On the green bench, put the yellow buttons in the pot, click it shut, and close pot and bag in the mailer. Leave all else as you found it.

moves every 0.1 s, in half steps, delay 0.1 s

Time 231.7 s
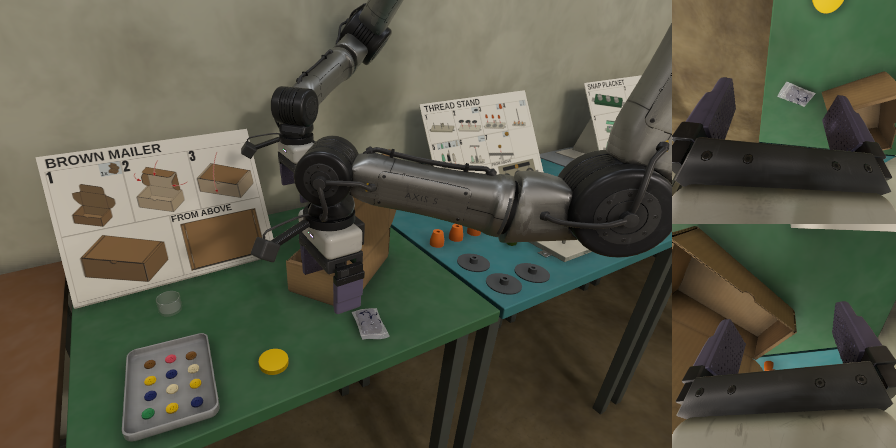C527 R481589464500600500453500588094e518516532 L499589378500600500453500588094e579546361

hold
R500494500 L500494500
R500482500e500482500 L500482500e500482500
R500466500e500464500 L500464500e500464500
R500452500e500452500 L500452500e500454500
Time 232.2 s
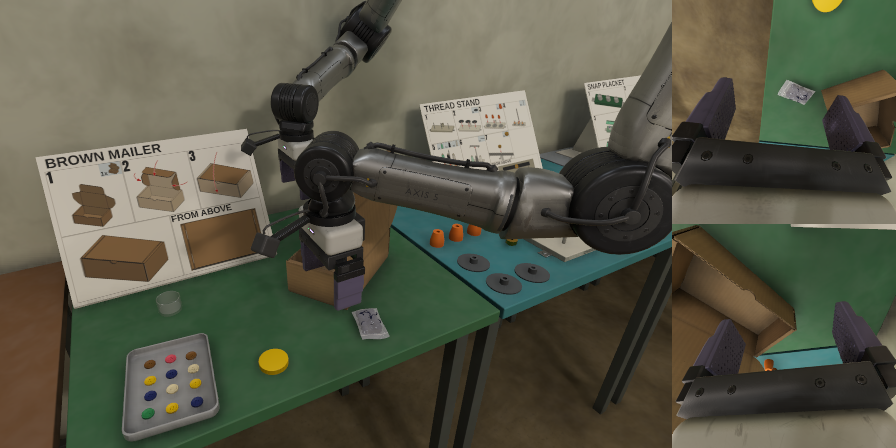C527 R481586464500600500453500588094e518515532 L499586378500600500453500588094e579545361

R500448500e500452503 L500448500e500456500
R500448500e500454503 L500450500e500456500
R500454500e498456501 L500454500e500456500
R500460500e500458500 L500460500e500456500
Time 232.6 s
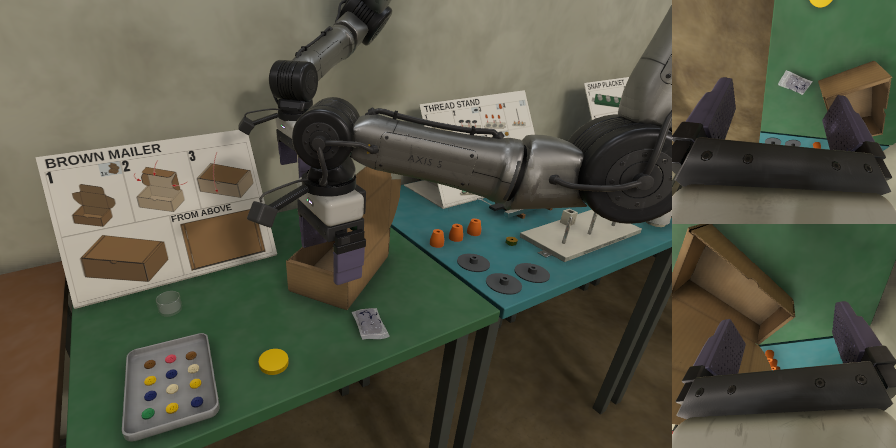C527 R481575464500600500453500588094e518505532 L499576378500600500453500588094e579535361

R500472500e502462496 L500470500e500456500
R500486500e503480495
hold
hold
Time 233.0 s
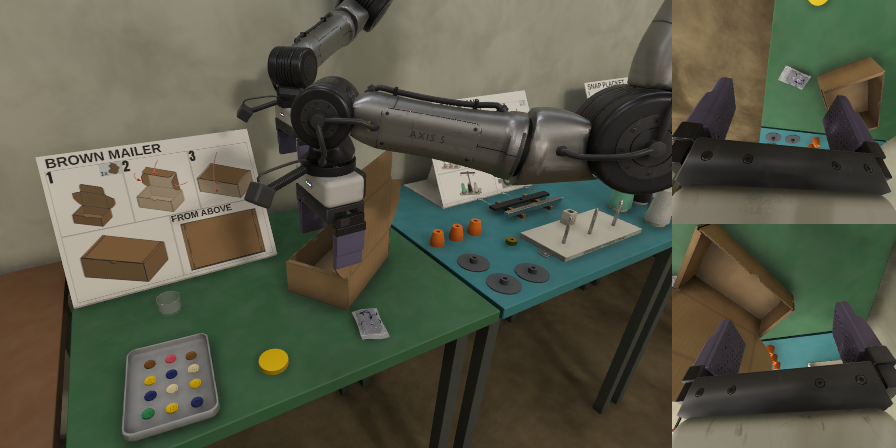C527 R481571464500600500453500588094e518498532 L499571378500600500453500588094e579527361

hold
hold
R502494480
R504486458
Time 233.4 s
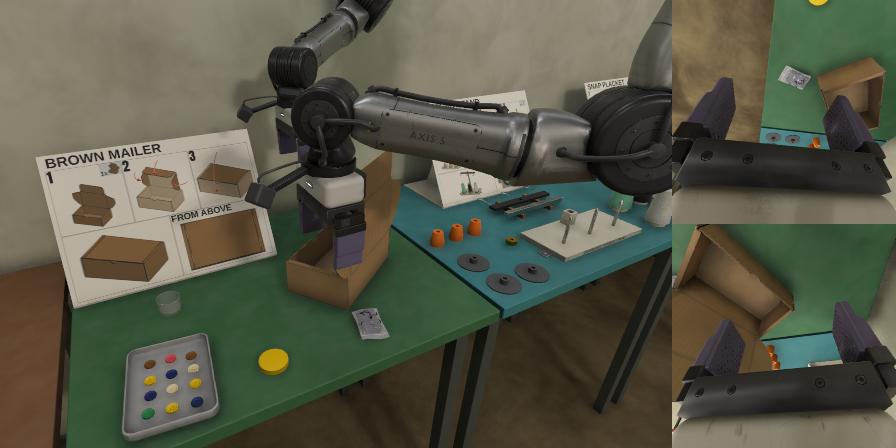C527 R481570464500600500453500588094e518498532 L499571378500600500453500588094e579527361

R503478429
R505472412
R504468402
R504468402
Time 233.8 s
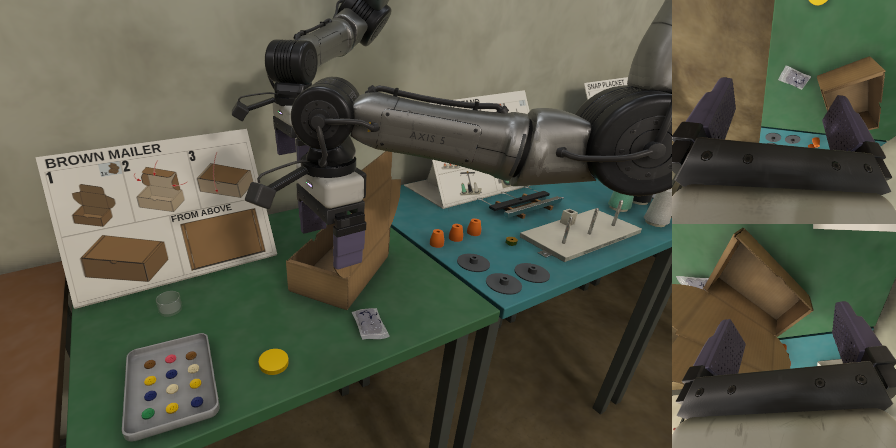C527 R482566448500600500453500588094e516505524 L499571378500600500453500588094e579527361

R505468404
R505468407
R505474422
R503482445
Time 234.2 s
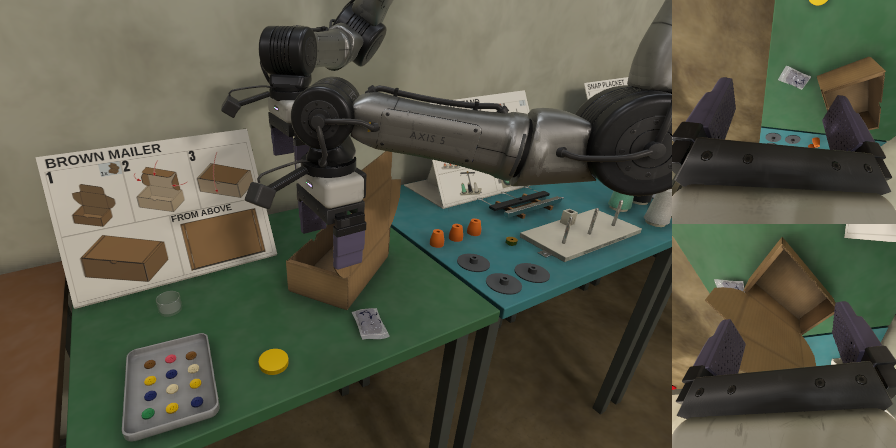C527 R483559429500600500453500588094e513514507 L499571378500600500453500588094e579527361

R502490472
hold
hold
hold
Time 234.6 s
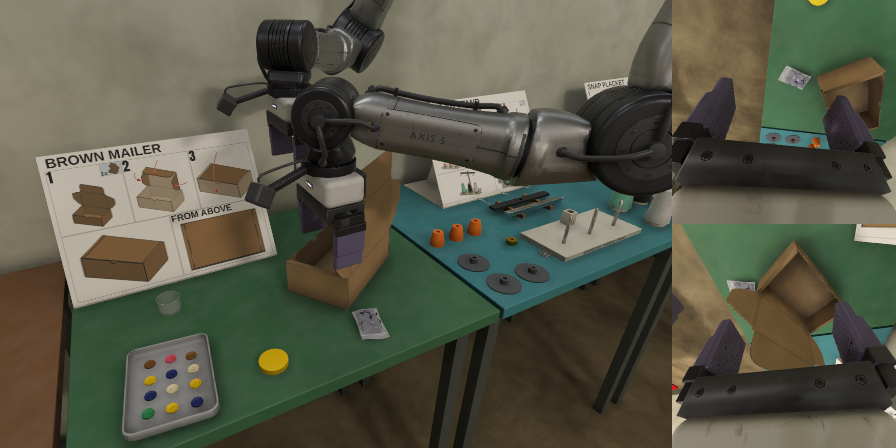C527 R483557423500600500453500588094e511516500 L499571378500600500453500588094e579527361

hold
B501500497
B502500491
B503500483
B504500476
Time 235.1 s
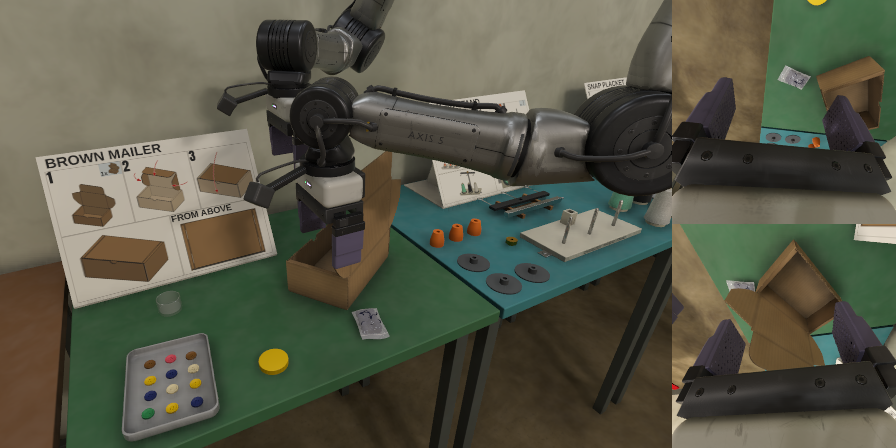C527 R483557424500600500454500589094e512516501 L499571379500600500454500589094e578527361

B506500469
B508500462
B510501456
B511501450
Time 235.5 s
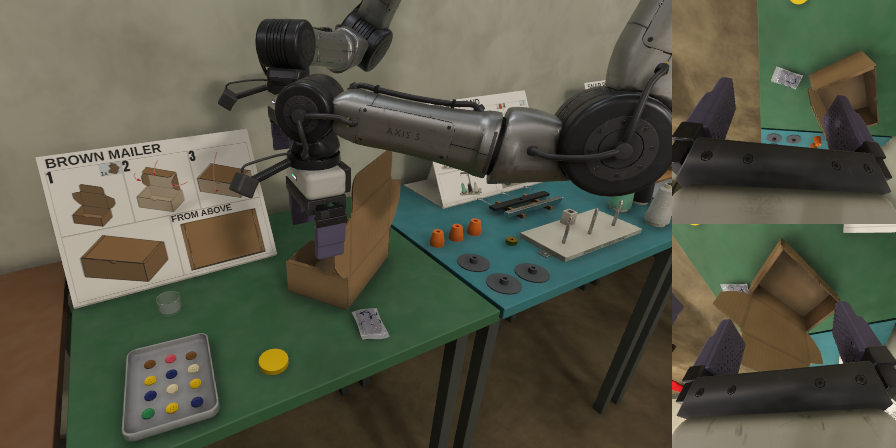C527 R482557432500600500461500592094e517516506 L493571385500600500462500592094e571527361

B512501444
R499500502 B513502439
B515504434
B517505429
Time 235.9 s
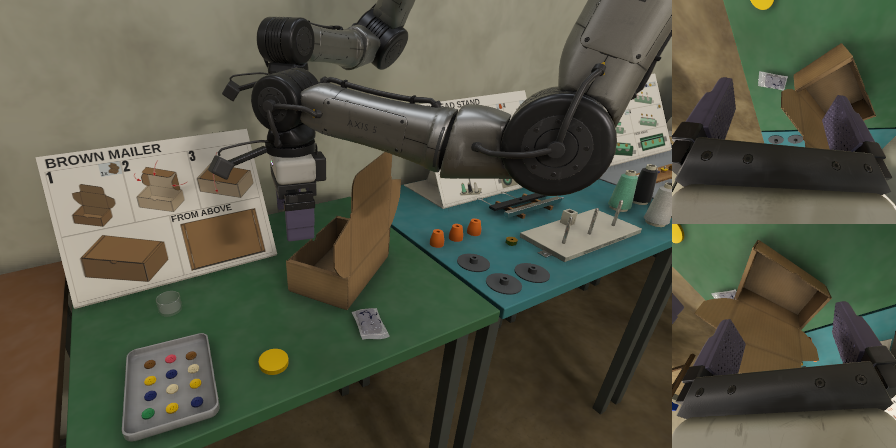C527 R481557446500600500477500597094e527516513 L484571397500600500477500597094e558527361

B518505425
B519506422
B519508419
B520511416
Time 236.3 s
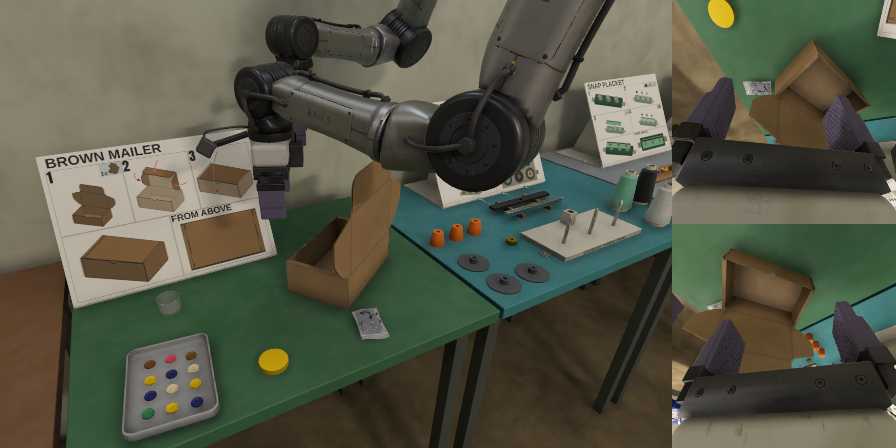C527 R482557462500600500498500600094e541516518 L476571414500600500498500600094e539527363

B520512414
B520513412
B519514412
B518516411
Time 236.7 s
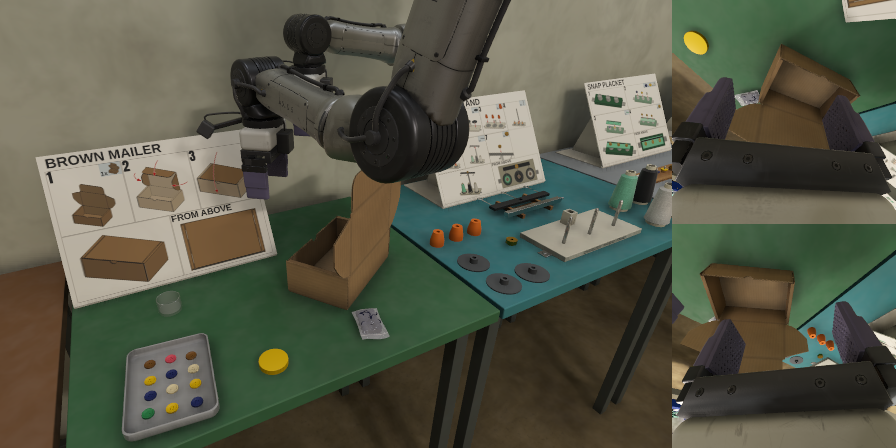C527 R488557478500600500522500597094e560516517 L470571433500600500523500597094e519527367

B517517412
B516517413
B514518414
B512518416
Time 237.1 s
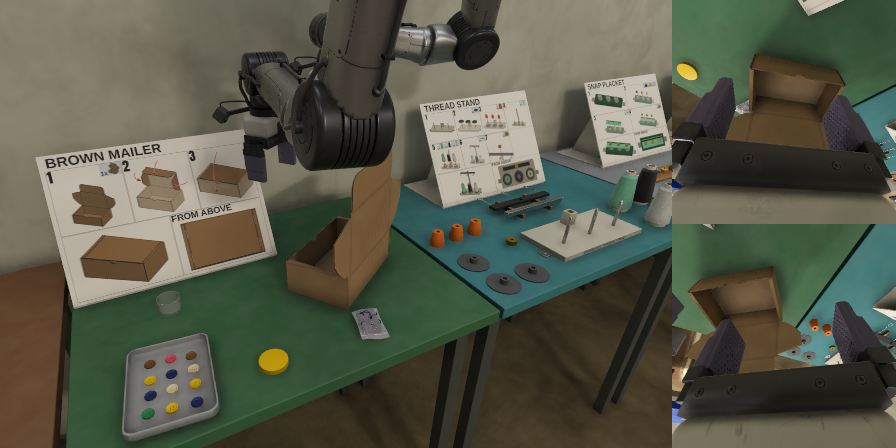C527 R499557489500600500547500589094e578516510 L470571451500600500547500588094e501527375

B510518420
B509517423
B508516426
B506516430
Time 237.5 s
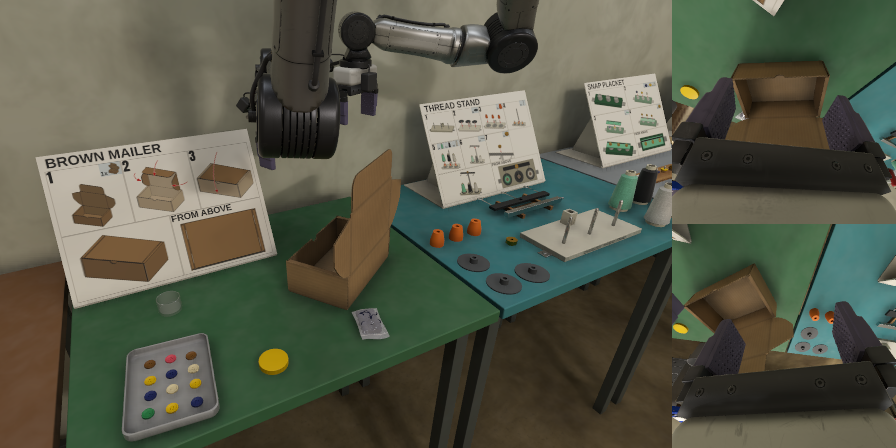C527 R513557496500600500566500575094e595516497 L476571465500600500566500575094e488527384

B504515435
B503513441
B503511446
B502510452
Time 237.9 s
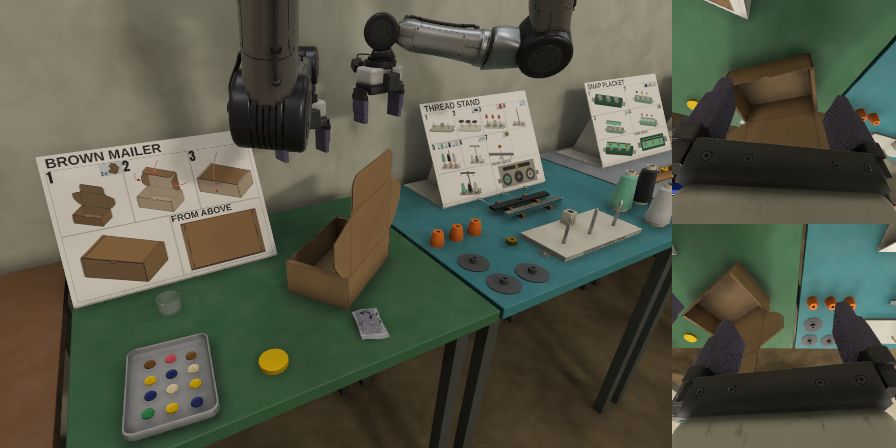C527 R526557497500600500579500561094e607516482 L484571474500600500579500561094e480527392

B501509458
B500508464
B500506471
B501504478
